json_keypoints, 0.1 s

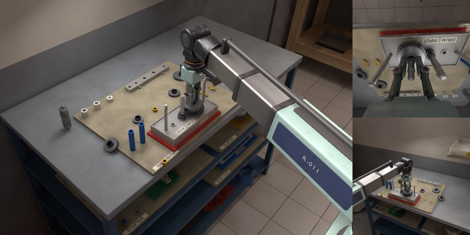R 701 -175 104, 0 0 -100, -2 100 0, 22. Base. Camera 125 540 826, 50 -55 -66, -73 -68 1
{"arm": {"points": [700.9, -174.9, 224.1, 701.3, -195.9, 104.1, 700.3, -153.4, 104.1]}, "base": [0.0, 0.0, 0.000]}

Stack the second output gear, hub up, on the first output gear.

{"arm": {"points": [701.0, -174.9, 224.1, 700.5, -202.2, 104.0, 699.2, -146.5, 104.2]}, "base": [-0.2, 0.0, 0.000]}
